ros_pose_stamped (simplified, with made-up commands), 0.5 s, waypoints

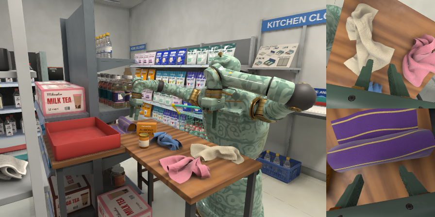R 566 -387 69, 17 -1 -98, -6 -100 0, 70. L 498 192 144, 0 0 -100, 98 22 0, 30. Base. Camera 1109 714 374, -56 -80 -20, -82 57 2
right_pose: {position: {x: 0.5662, y: -0.3868, z: 0.0687}, orientation: {x: 0.996, y: -0.029, z: 0.087, w: 0.003}}
right_gripper: {position: 0.0699}
left_pose: {position: {x: 0.4981, y: 0.1923, z: 0.1437}, orientation: {x: 0.626, y: 0.780, z: 0.002, w: 0.001}}
left_gripper: {position: 0.0298}
base: {forward: 0.0000, left: 0.0000, turn_left: 0.000}

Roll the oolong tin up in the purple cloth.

right_pose: {position: {x: 0.5955, y: -0.3869, z: 0.0640}, orientation: {x: 0.996, y: -0.031, z: 0.087, w: 0.003}}
left_pose: {position: {x: 0.4988, y: 0.1925, z: 0.1431}, orientation: {x: 0.626, y: 0.780, z: 0.001, w: 0.001}}
base: {forward: 0.0001, left: 0.0000, turn_left: 0.000}
